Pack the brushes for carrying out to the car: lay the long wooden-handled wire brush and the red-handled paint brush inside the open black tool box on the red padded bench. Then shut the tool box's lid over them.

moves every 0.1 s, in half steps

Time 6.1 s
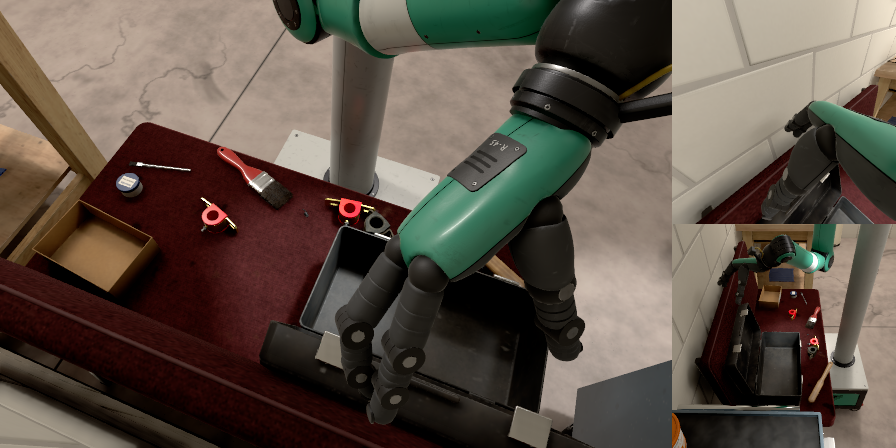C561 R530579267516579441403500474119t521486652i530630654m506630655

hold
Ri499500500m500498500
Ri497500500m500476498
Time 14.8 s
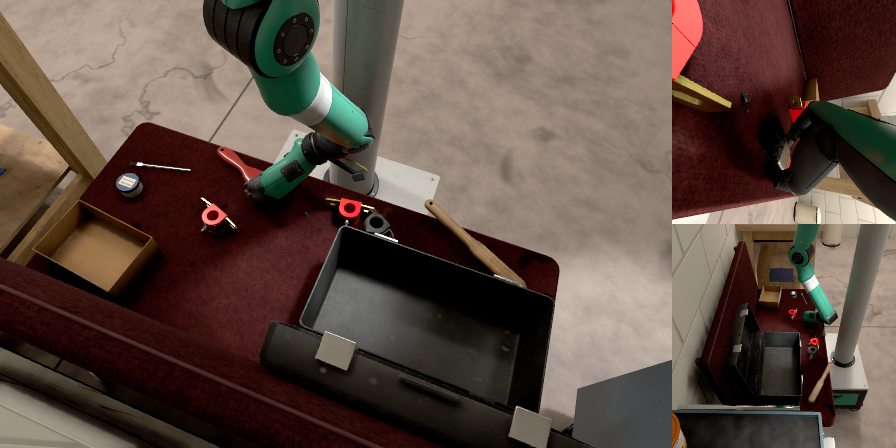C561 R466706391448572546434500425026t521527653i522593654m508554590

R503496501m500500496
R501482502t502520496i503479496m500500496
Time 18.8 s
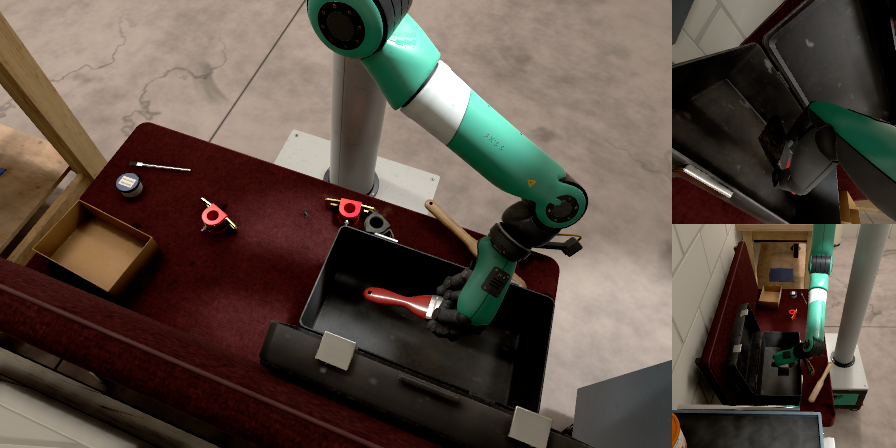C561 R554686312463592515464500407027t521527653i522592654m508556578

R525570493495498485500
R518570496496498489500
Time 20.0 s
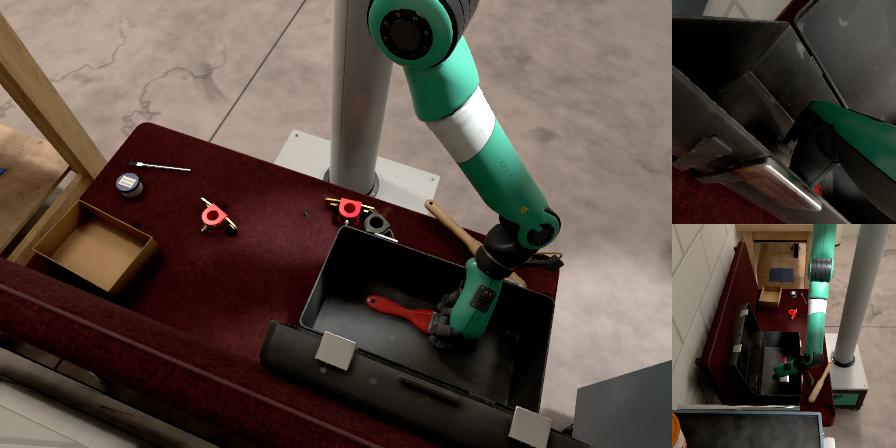C561 R558705311469594512465500406028t521526653i522593654m508556578

R498498501t500499500i500501500
R500498500t500498500i500501500
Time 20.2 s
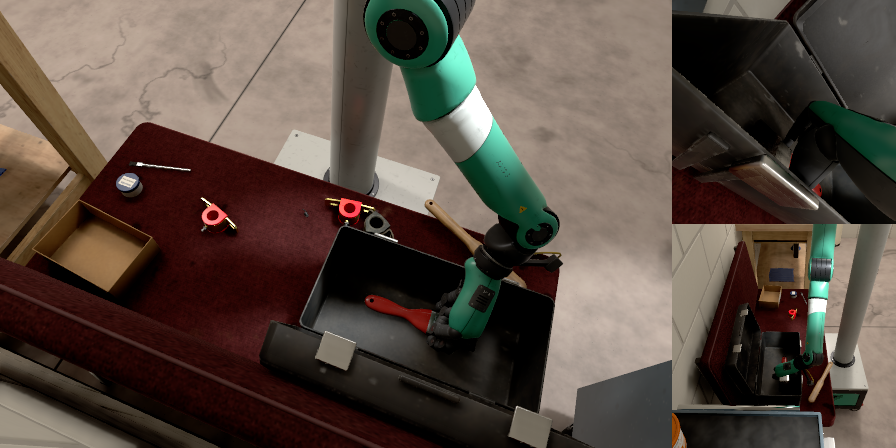C561 R557705311469594512465501406030t521525653i522594654m508556578

R502494499t500498500i500502500
R502482499t500493500i500505500m500499502
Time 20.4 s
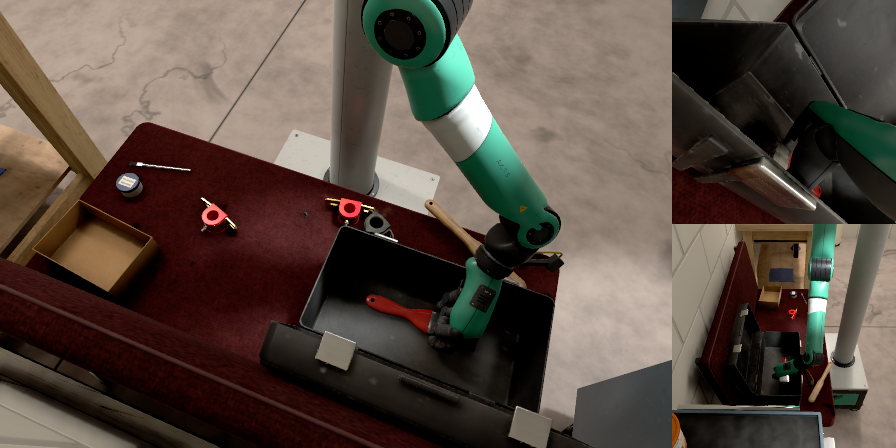C561 R558704311469594512465501406031t521524653i522595654m508556578

R501470497t501492500i500506500m500499507
R499448496499498503500i500503500
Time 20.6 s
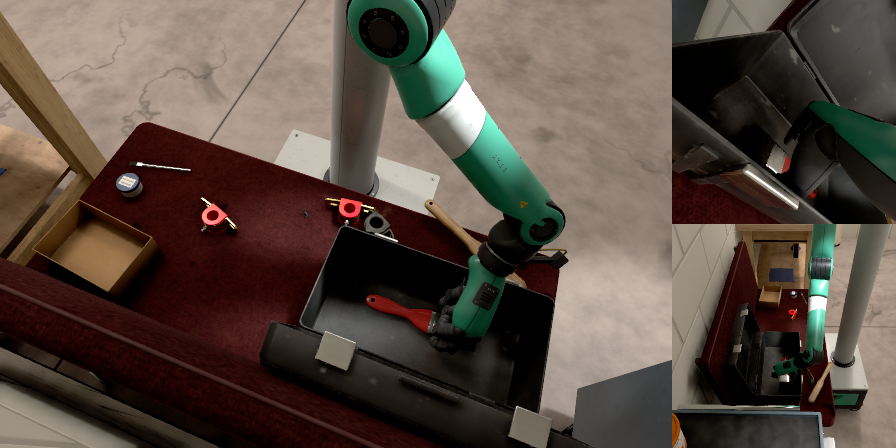C561 R558699311469594512465500406038t521518653i522599654m508555583

R496430495500492506500i500501500m500500507
R495426491500484513500m500500507
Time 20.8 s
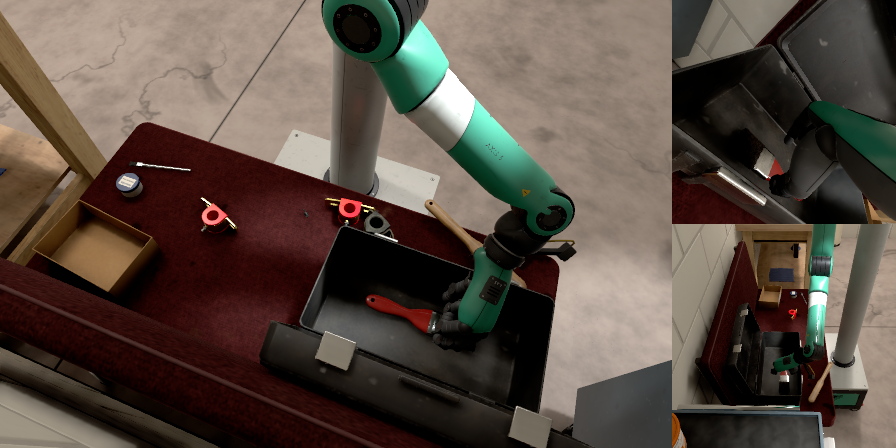C561 R557691310466593511469500405040t522517653i522600654m508555586

R494432489498476518500m500500506
R496446495497470520500m500499505
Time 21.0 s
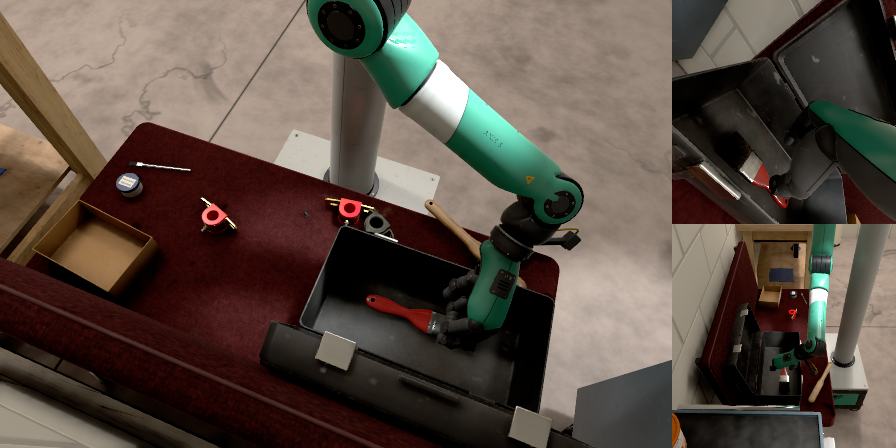C561 R556684309459591506479497402040t522516653i522600654m508555591

R498460501495468521500
R502468506494466519500
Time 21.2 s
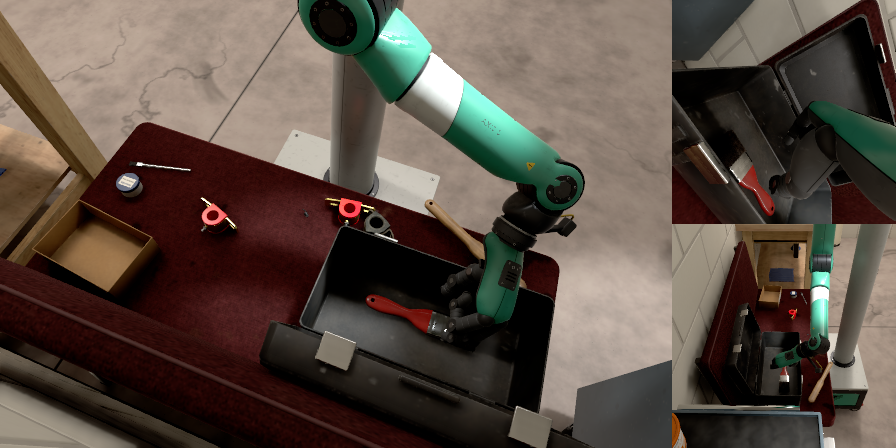C561 R556680309452588499491494401040t522516653i522600654m508554592

R502474512495466517500
R503480514495466517500
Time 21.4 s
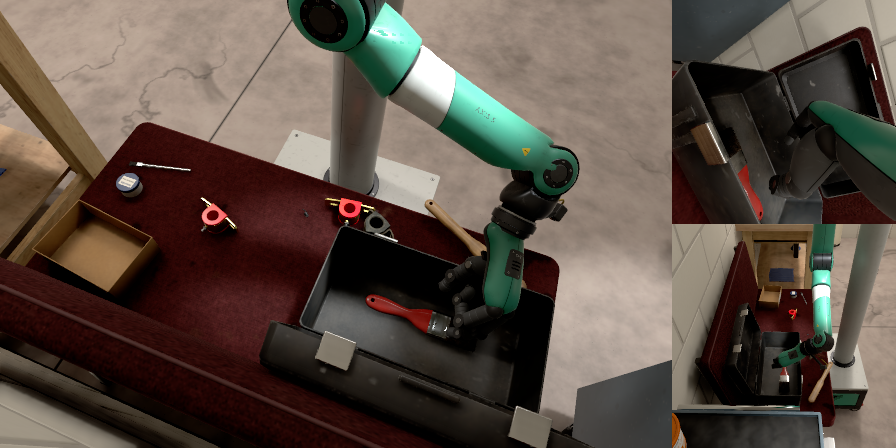C561 R556677310448585491505492400040t522516653i522600654m508554593

R504484516495466517500
R505486519497464514500
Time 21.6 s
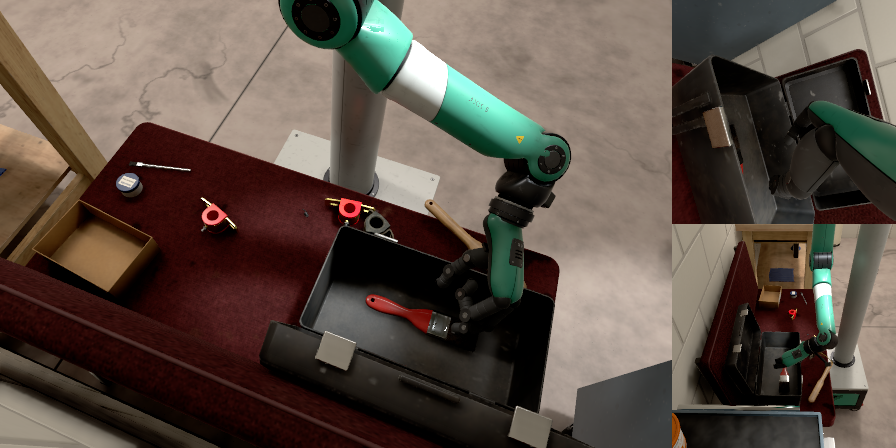C561 R557675311444581482519491402040t522516653i522600654m508554593

R504486522496464512500
R504488522495464510500
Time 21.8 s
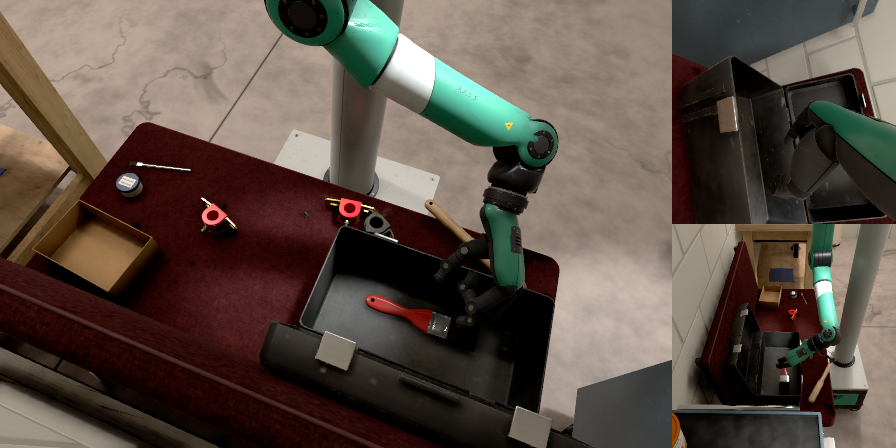C561 R557673313444578472533490406040t522516653i522600654m508554593

R504490522497466510500
R502492525497466510500
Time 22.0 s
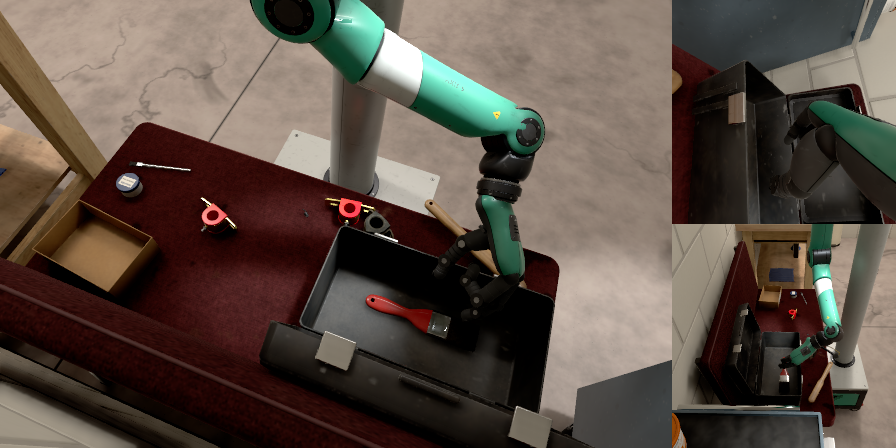C561 R558672316445576464545491411040t522516653i522600654m508554593

R504492524497464510500
R504492524498462507500
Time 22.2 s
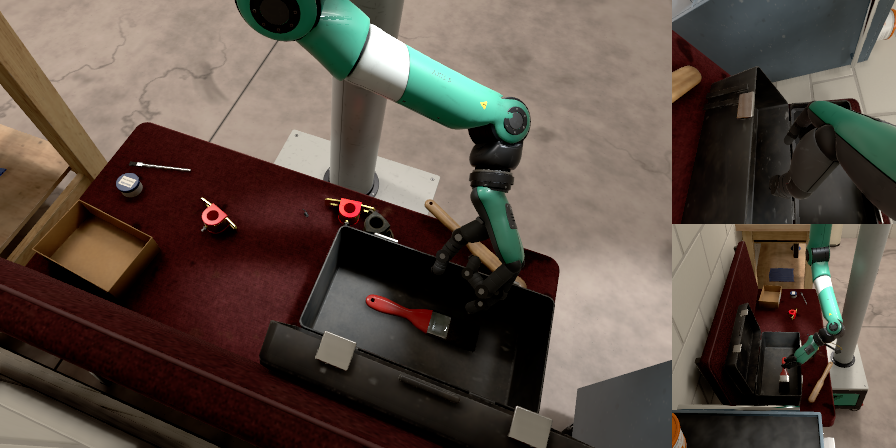C561 R558671318448573455558491419040t522516653i522600654m508554593

R502494525500464506500
R503494526500464506500
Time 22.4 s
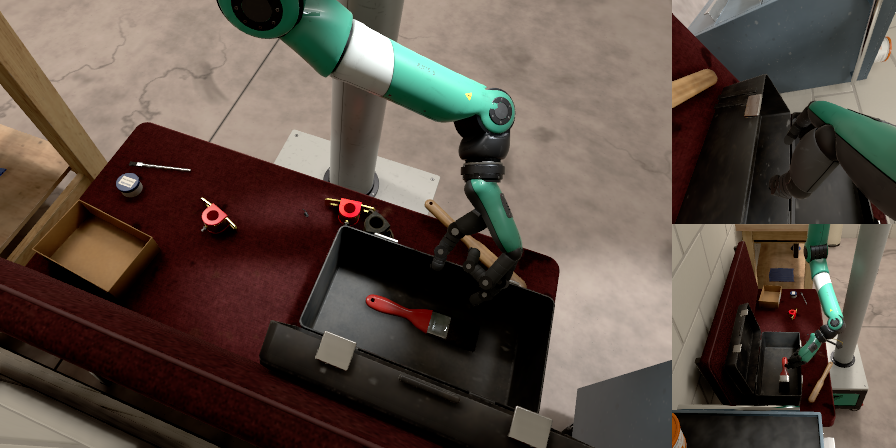C561 R559670320453572449569493428040t522516653i522600654m508554593

R503494526500462506500
R503494526499462504500
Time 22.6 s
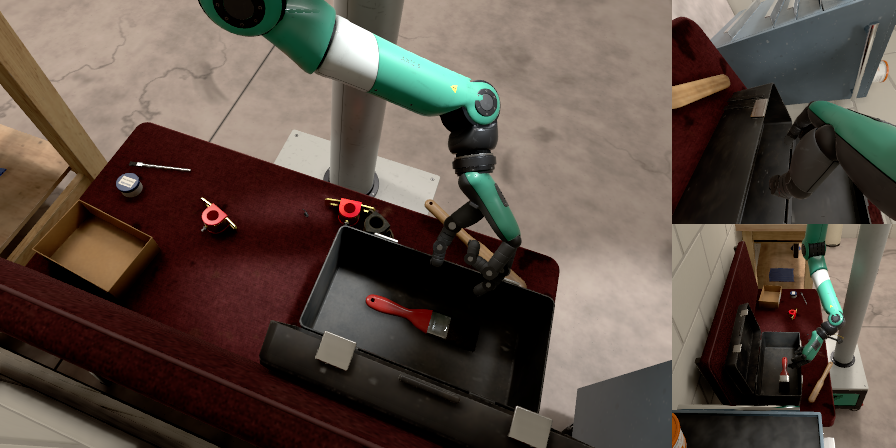C561 R560669323460571442579495439040t522516653i522600654m508554593

R503494526499464504500
R503494526502464506500
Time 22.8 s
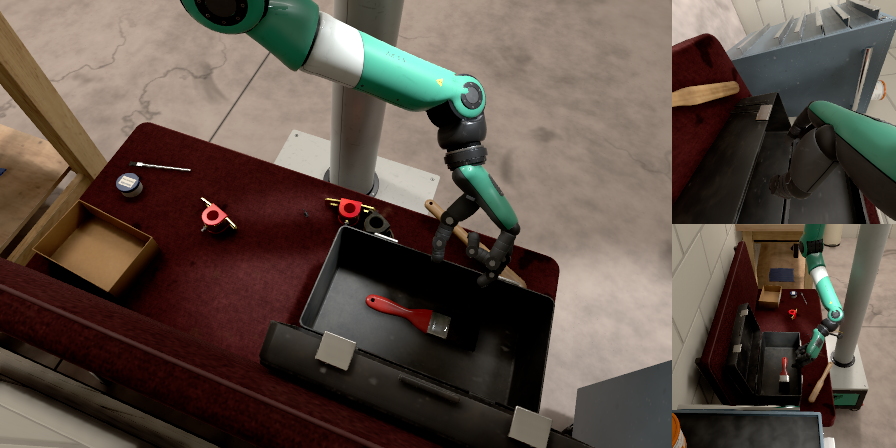C561 R561669326466570437587496450040t522516653i522600654m508554593

R501494527502462506500
R501494527501462504500
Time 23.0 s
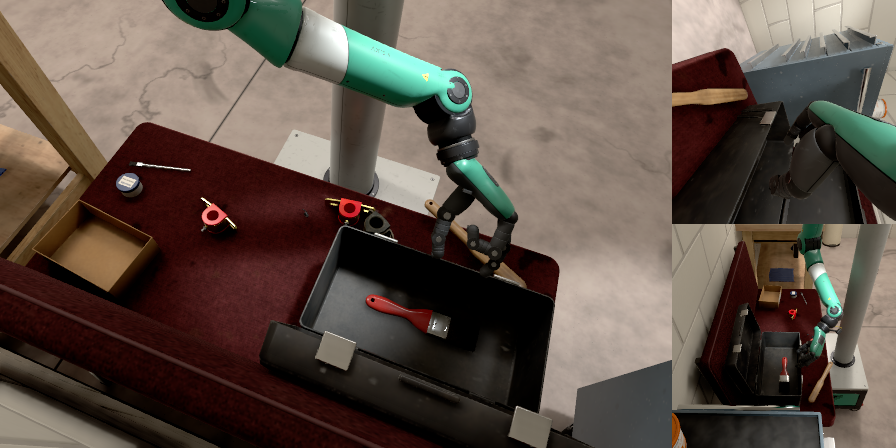C561 R561668329475569433593498463040t522516653i522600654m508554593

R501494527501464504500
R502494529503464503500
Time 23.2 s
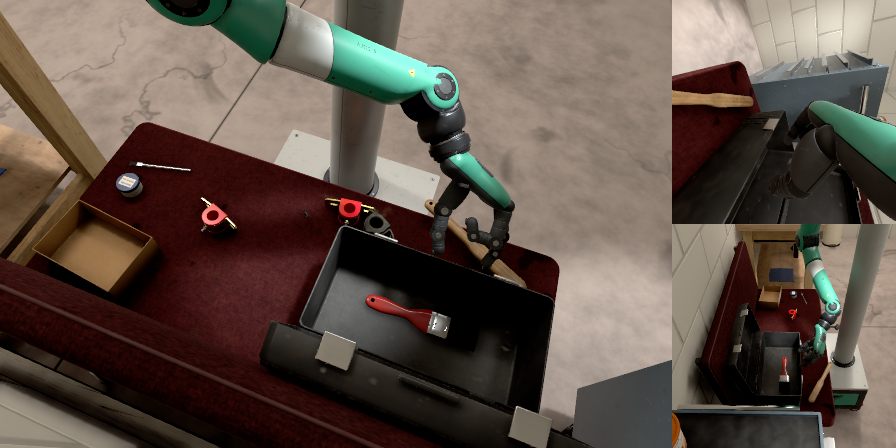C561 R562667332483569430597500476040t522516653i522600654m508554593

R504496528503462503500
R502496529503462503500
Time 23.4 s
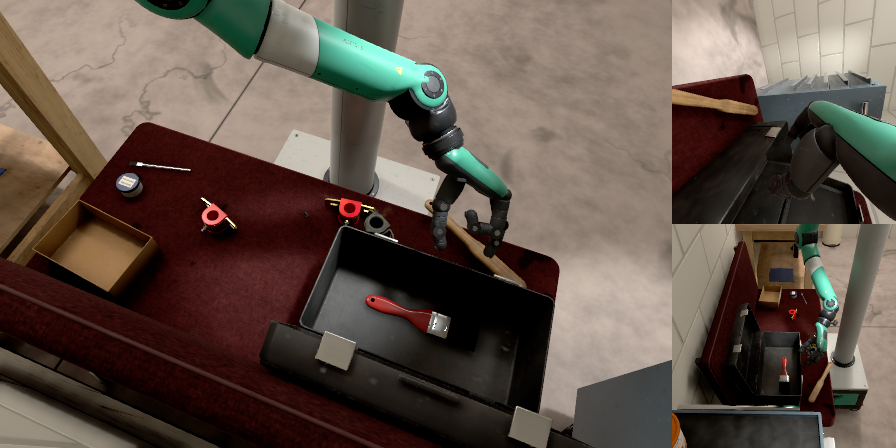C561 R563667335492570429600502491040t522516653i522600654m508554593

R503496531503462501500
R503498533503462501500
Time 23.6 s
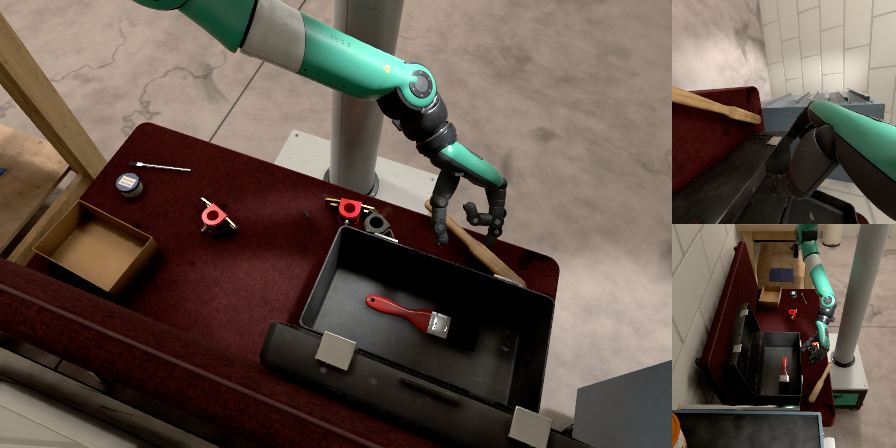C561 R564666339502570429600502506040t522516653i522600654m508554593

R502500535501462502500
R503502537501464502500
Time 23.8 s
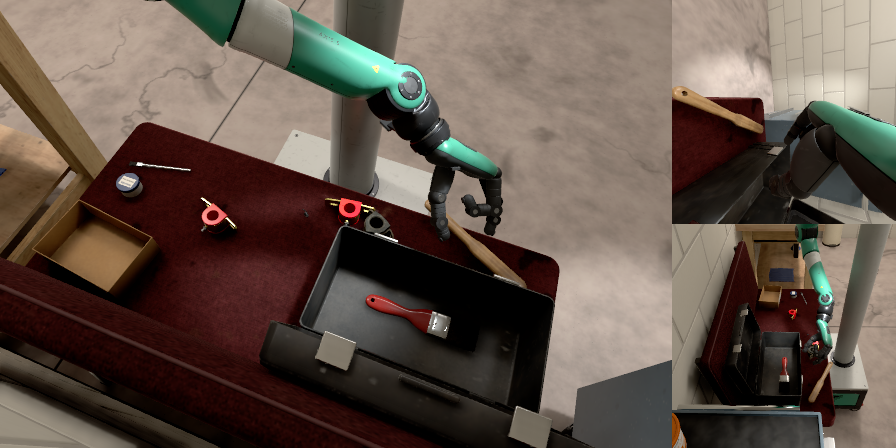C561 R564666343512570430598503520040t522516653i522600654m508554593

R503506539502464499500
R504510541501462497500
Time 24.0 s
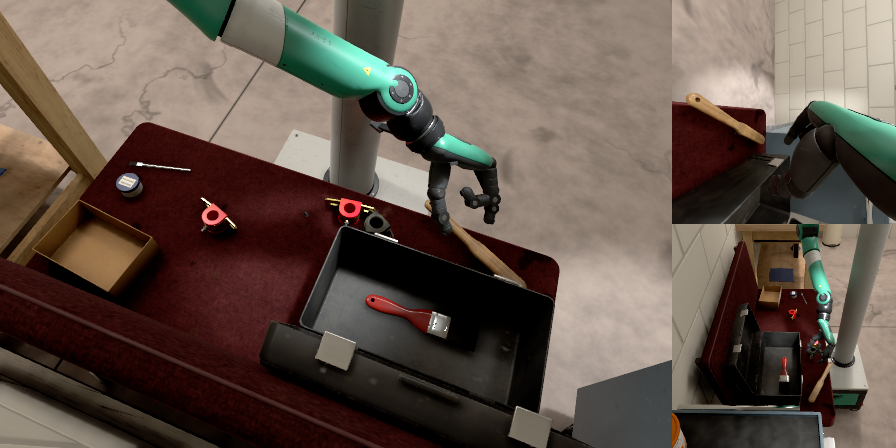C561 R565667347522570432594503533040t522516653i522600654m508554593

R505516545499462498500
R510522545498464494500
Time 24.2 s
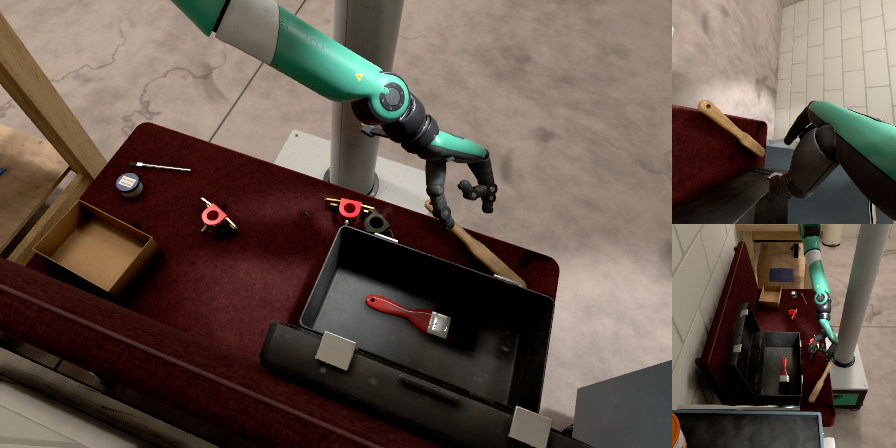C561 R567668352532569435589503546040t522516653i522600654m508554593

R512532545498466494500
R513536536498472494500
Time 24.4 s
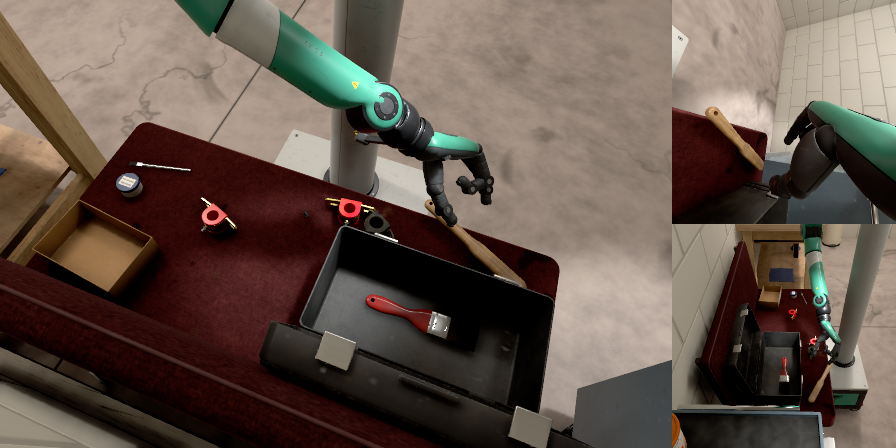C561 R568672357541567439582502557040t522516653i522600654m508554593

R515536524498482494500
R515534518496486495500
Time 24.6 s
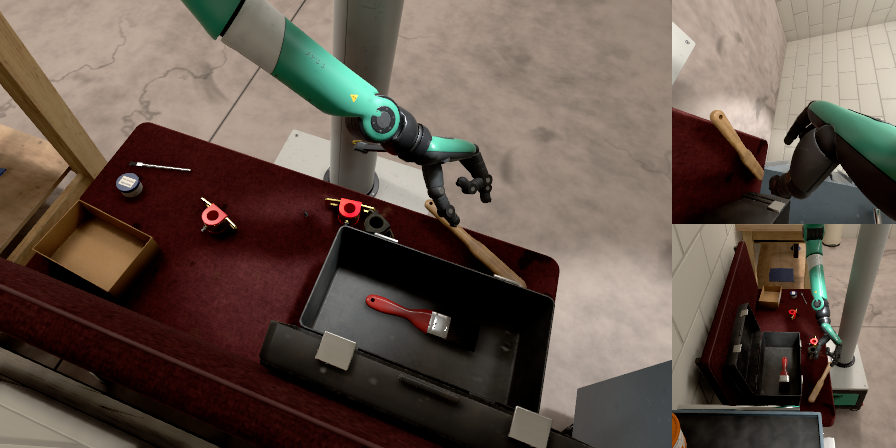C561 R570675359546566441578501562040t522516653i522600654m508554593

R513524512
R505510507500498500500
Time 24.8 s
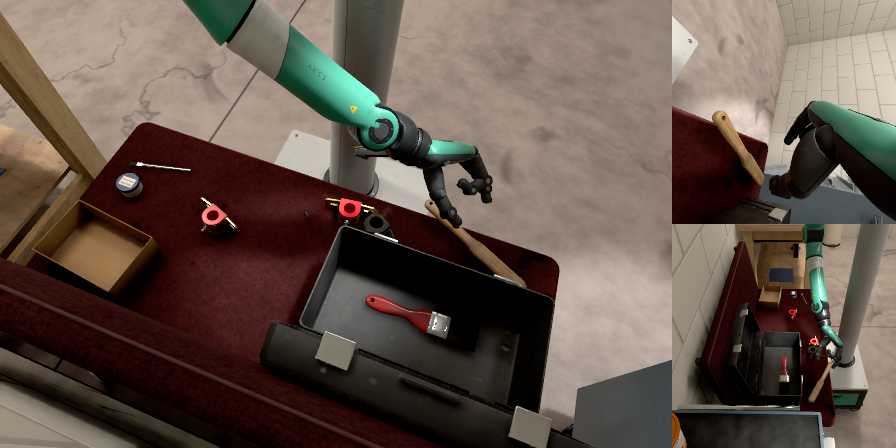C561 R571677360548565441577500564040t522516653i522600654m508554593

hold
hold
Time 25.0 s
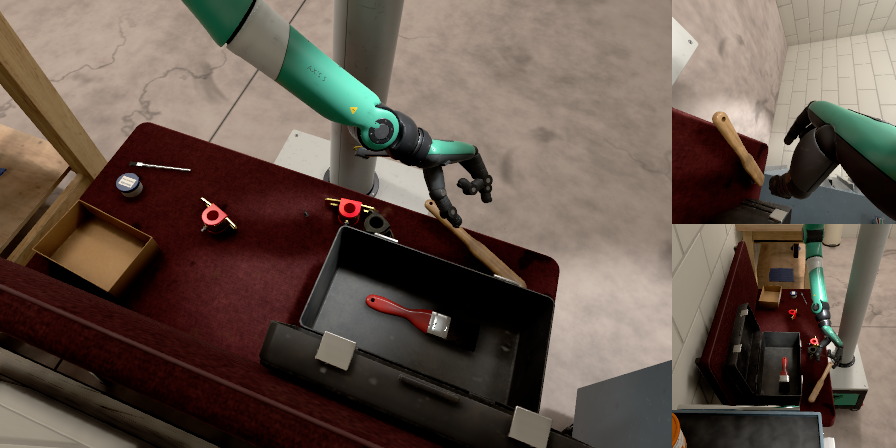C561 R571677360548565441577500564040t522516653i522600654m508554593

R512522498500496500500
R523538494499494498500
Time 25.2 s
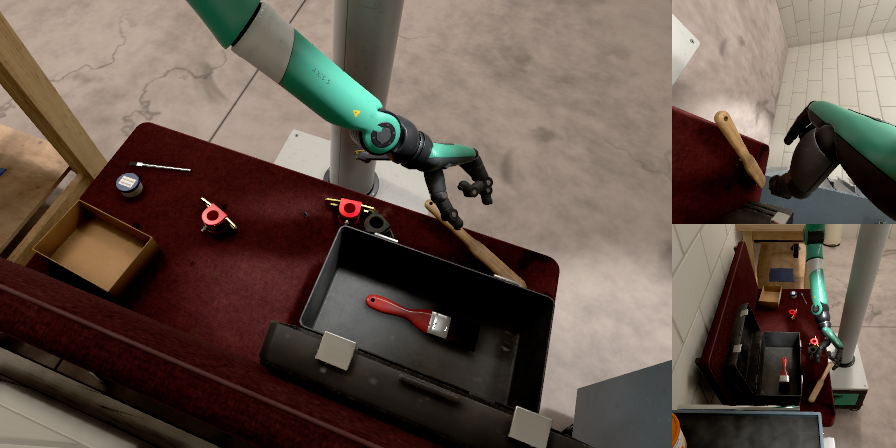C561 R573680359550565442576500565040t522516653i522600654m508554593

R519528493499496498500
hold
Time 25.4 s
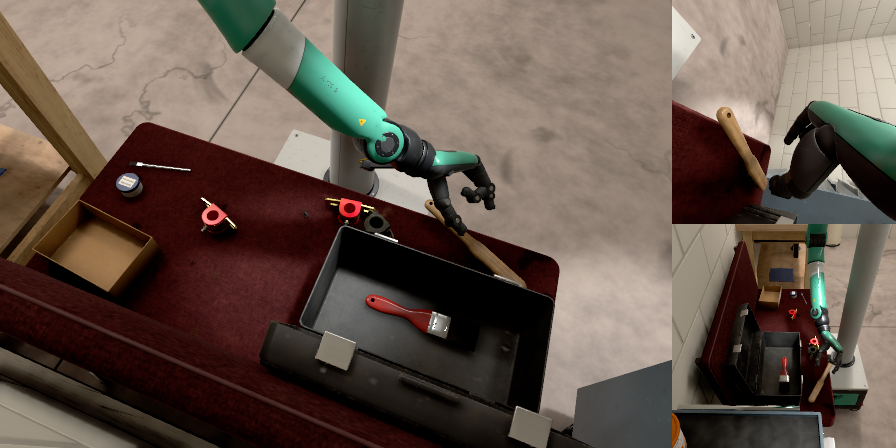C561 R575683359551564442575500566040t522516653i522600654m508554593

hold
hold
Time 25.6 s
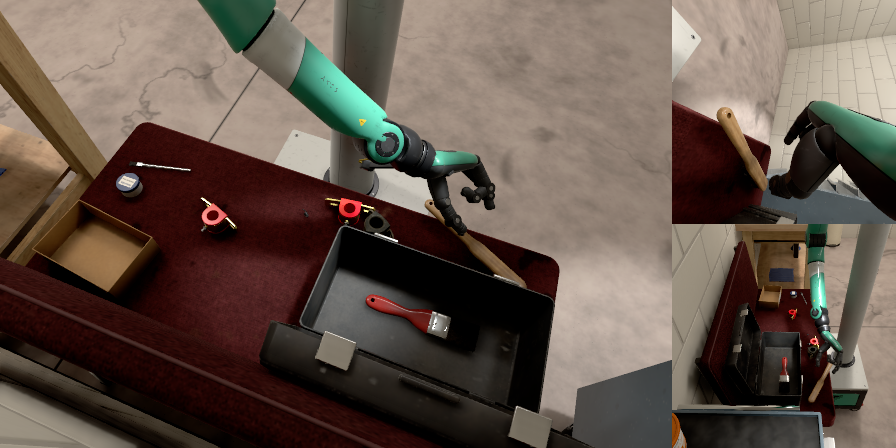C561 R575683359551564442575500566040t522516653i522600654m508554593

R510518488t500503500i500497500
R524536472503500501500t500505500i500495500
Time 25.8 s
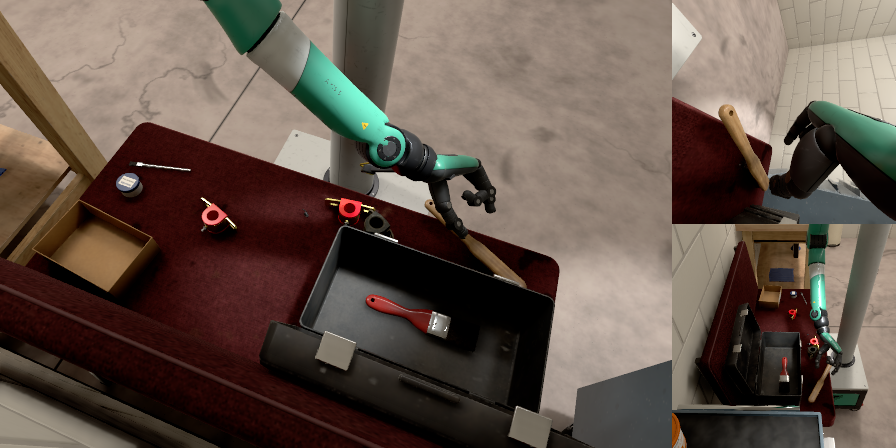C561 R576685357551564443575500566038t522517653i522598654m508554593

R532550459503502503500
R531558457504500505500
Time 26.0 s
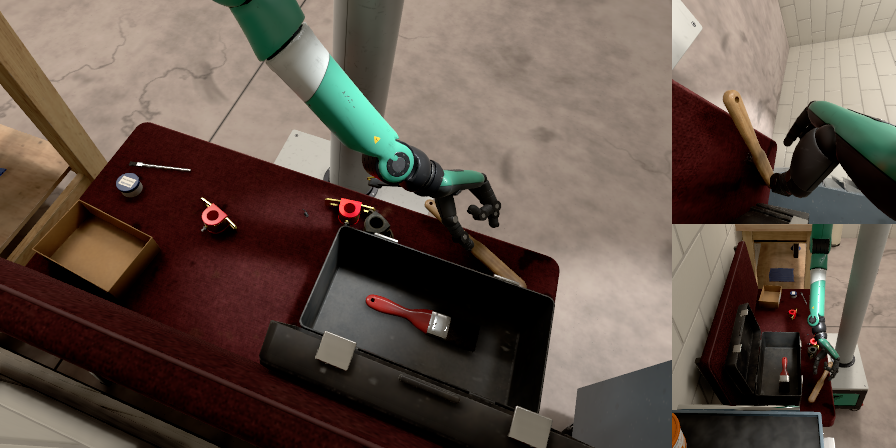C561 R580691352550565443575500566034t522520653i522595654m508554593

R528556465t500509499i501492499m500500498
R521550475503500503500t499500500i500499500m500501500
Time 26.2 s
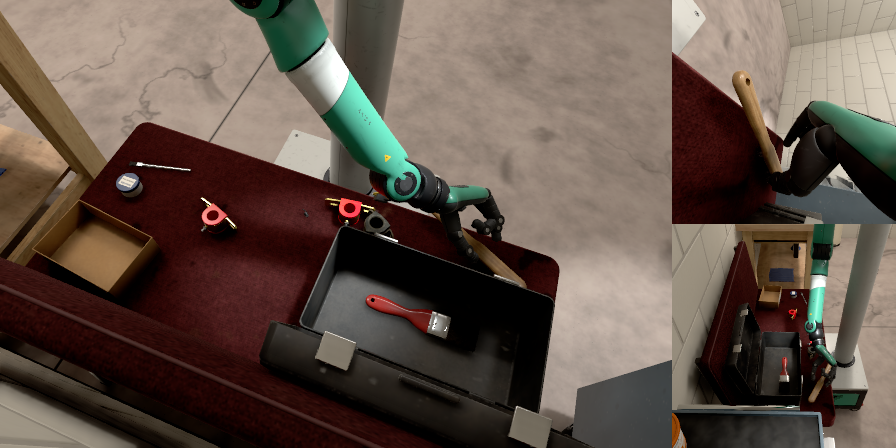C561 R582697349550566444575500566028t522524653i522592654m508554592

R512540485t500507500i501493500m500500499
R507528491t500497501i499503501m500500502
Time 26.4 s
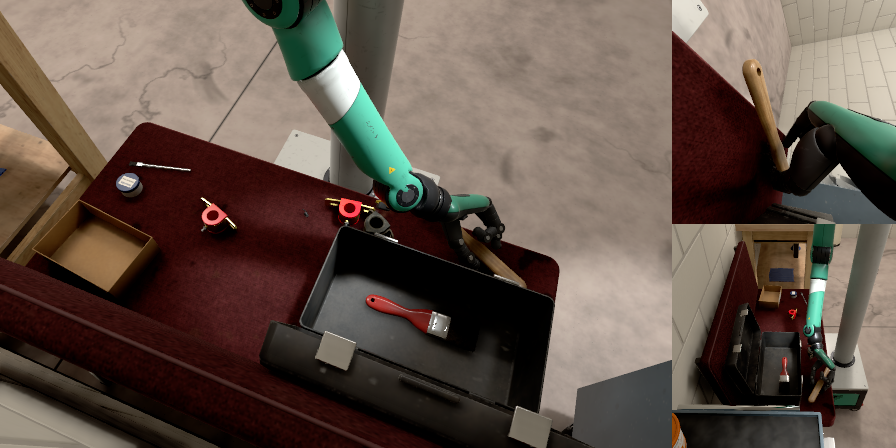C561 R584701347549567444575500566027t521525653i522590654m508554592

R501514497m500500501
R500504500i499504500
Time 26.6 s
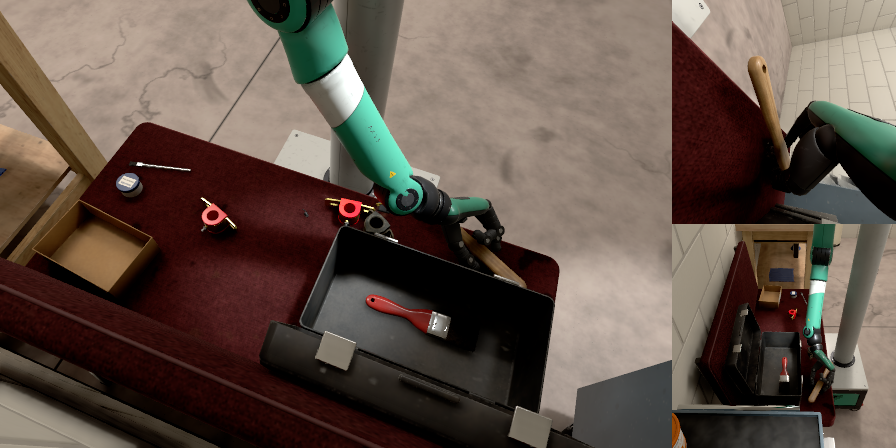C561 R584702347549567444575500566030t522523653i522593655m508554593

hold
hold
R500502500t500504500i500497500
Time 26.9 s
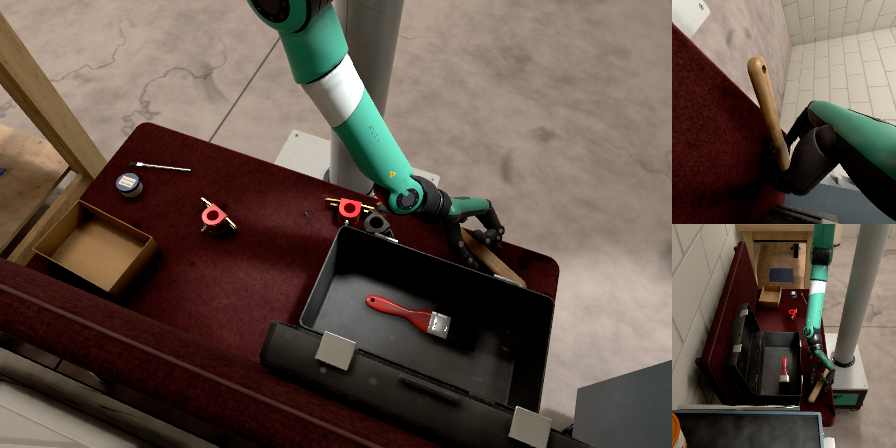C561 R584702347549567444575500566031t521522653i522594655m508554593

Rt500506500i501495500
R500502500t500506500
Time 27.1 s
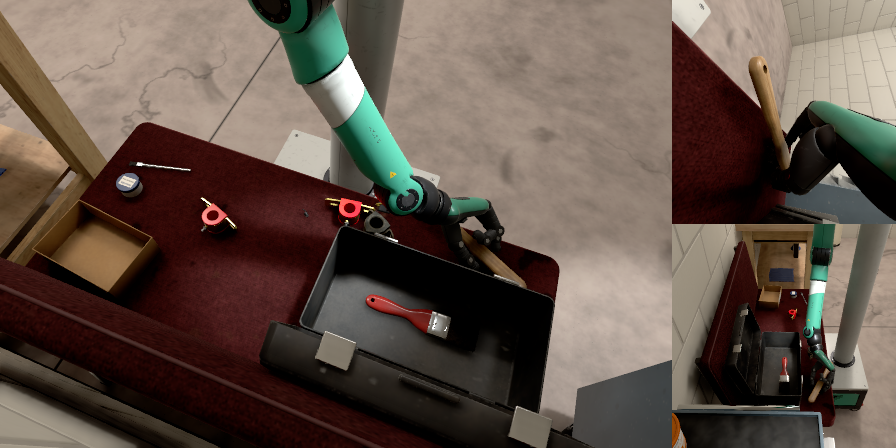C561 R584703347549567444575500566027t522525653i522592655m508554593

Rt500505500i501495500
Rt500504500i500495500
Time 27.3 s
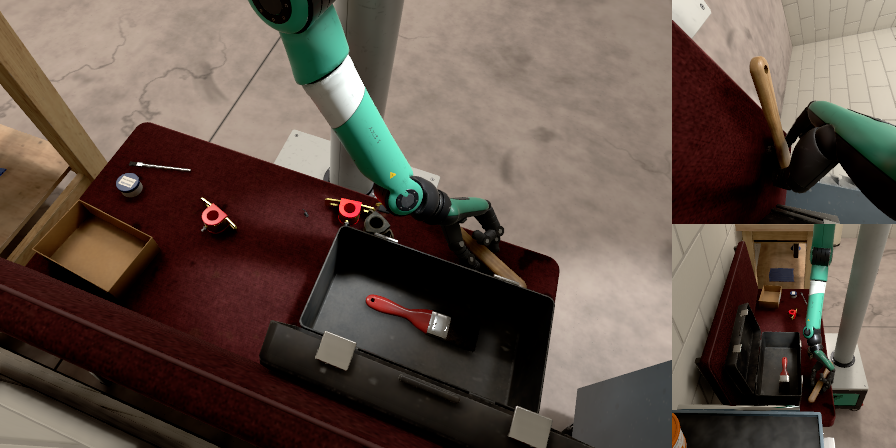C561 R584703347549567444575500566023t522528653i523589655m508554593

Rt500504500
Rt500504500i500496500
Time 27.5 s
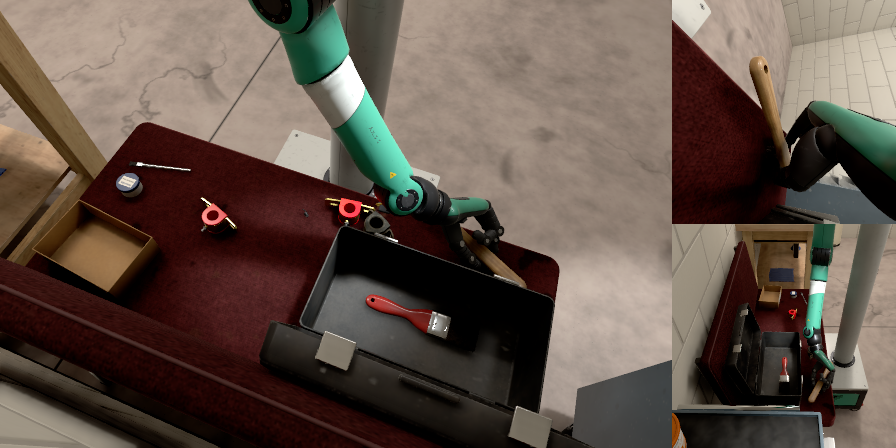C561 R584703347549567444575500566019t522530653i523586655m508554593

Rt499505500i500495500
Rt500505500
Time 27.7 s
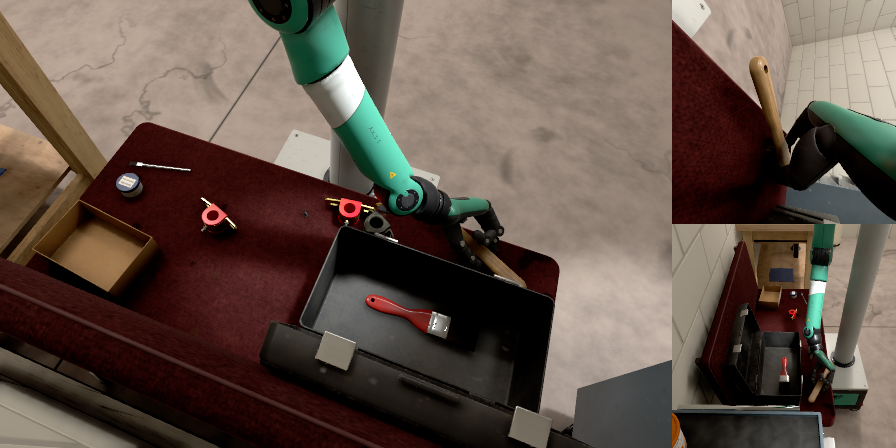C561 R584703347549567444575500566016t522533653i523584655m508554593

Rt500505500i501495500
Rt500501500i500499500
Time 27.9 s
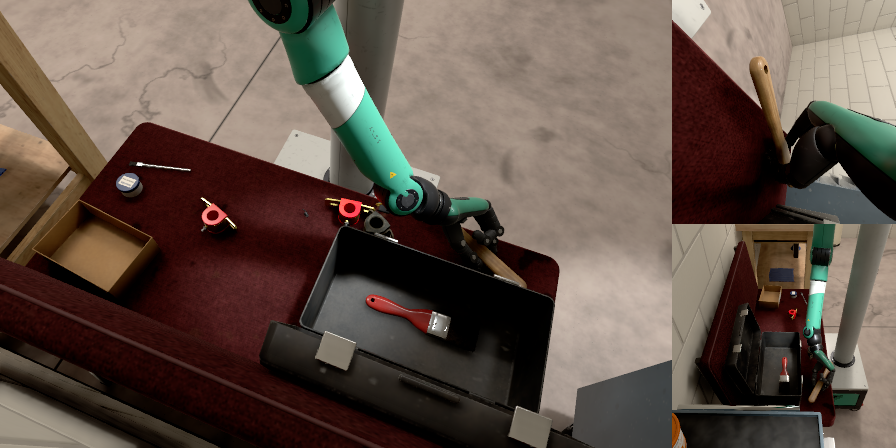C561 R584703347549567444575500566013t521535654i523582655m508554593

Rt500507498i501492498m500500498
Rt501514496i502486496m500499496
Rt502519494i503482494
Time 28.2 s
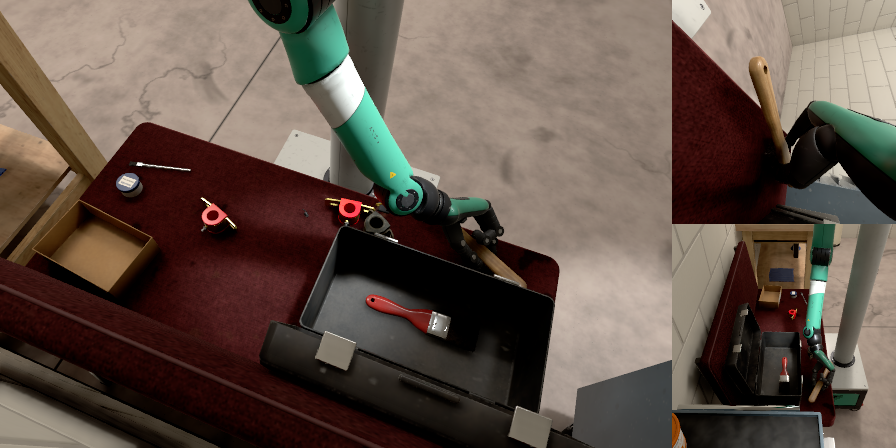C561 R584703347549567444575500566012t521535653i523581655m508554592

R500496500i503483495m500500496
R500486500t502518495i503482495m500500496
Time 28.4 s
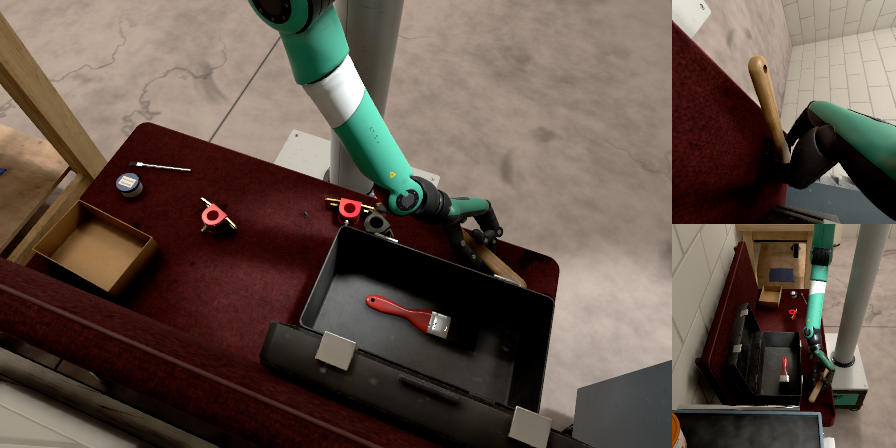C561 R584703347549567444575500566010t522536653i524581654m509554589

R500470500m500500496
R501450504m500500496
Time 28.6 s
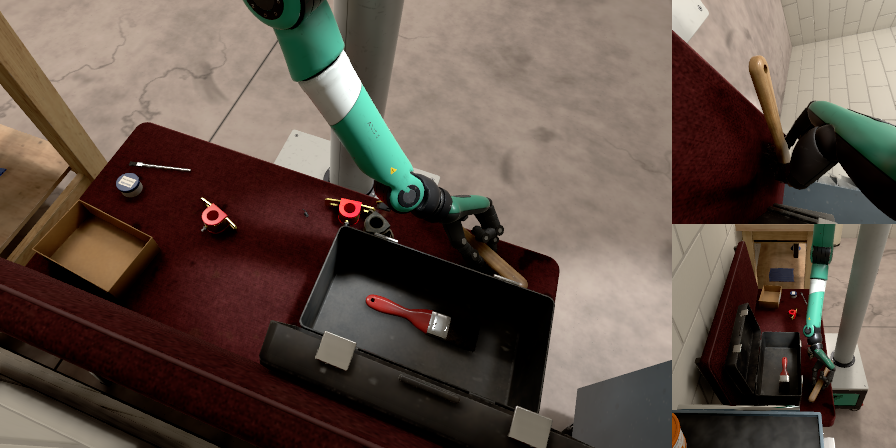C561 R584700347549567444575500566010t522536653i524581654m509554586

R501432508499502498500
R500414511497506497500m500500496
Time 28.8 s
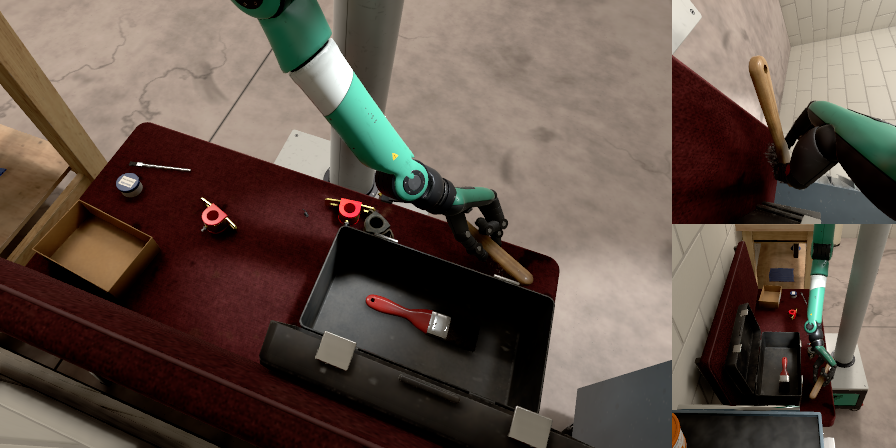C561 R584693348549567444575500566010t522536653i524581654m509554584

R498404511497510497500
R495404508498516494500m500500497
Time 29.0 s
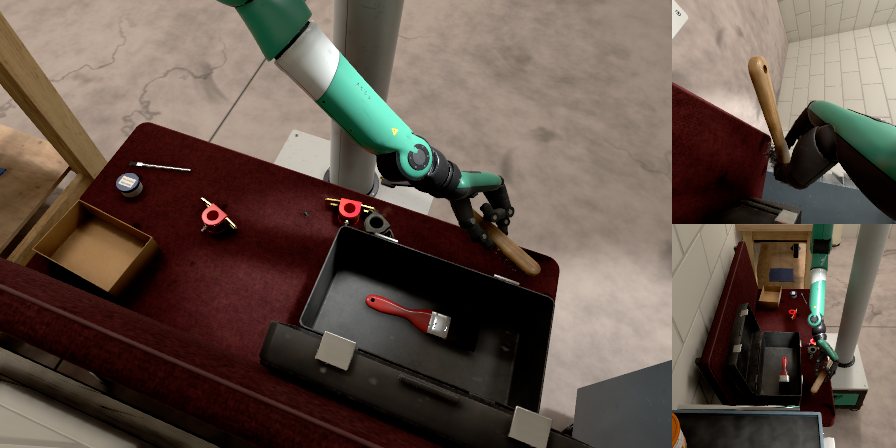C561 R583682349547566442578500563010t522536653i524581654m509554582

R491412499498520494500m500501498
R486430486498524494500
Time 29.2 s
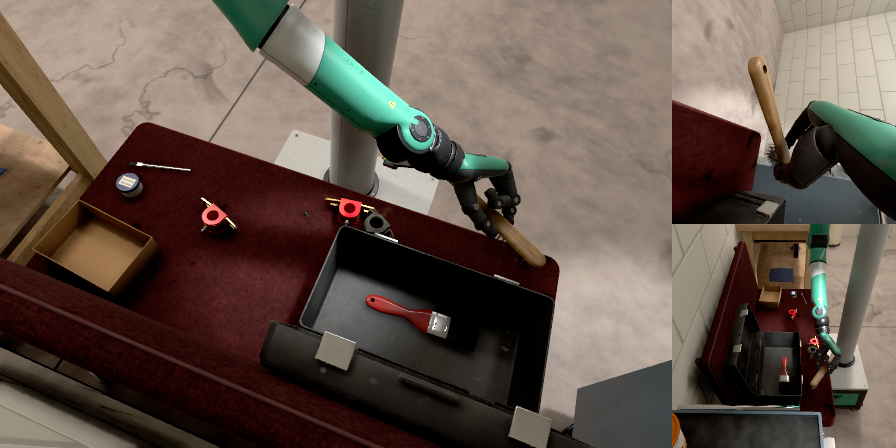C561 R582673349544565438582499557010t522536653i524581654m509554580

R484448472498528494500m500502498
R480464463499532496500
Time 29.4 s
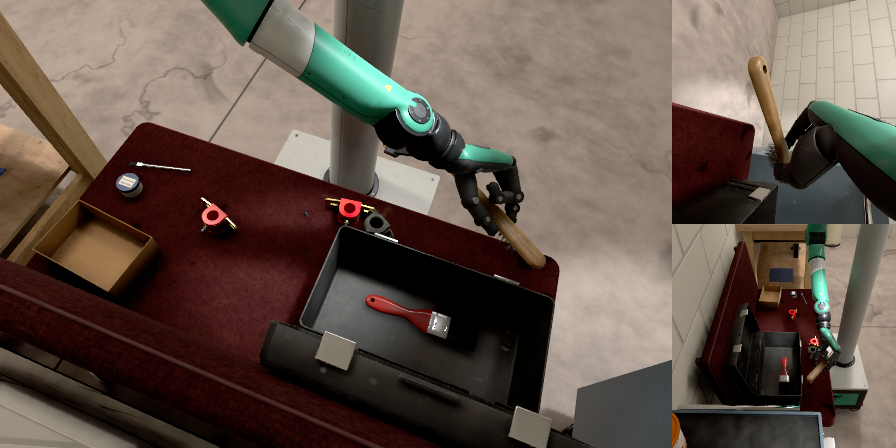C561 R580668346538564433588498548011t522536653i524581654m509555579

R477474455499536498500
R476484451499536498500
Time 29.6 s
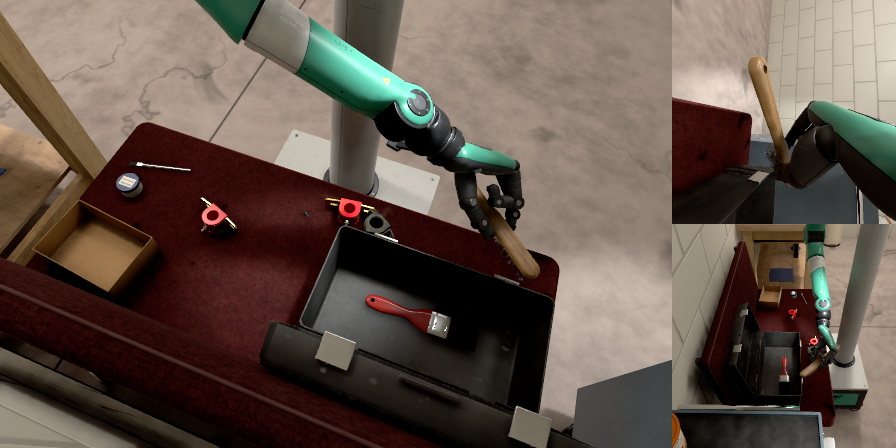C561 R577665341530564429593497536011t522536653i524581654m509556578

R474494452499536498500
R475498454500536500500
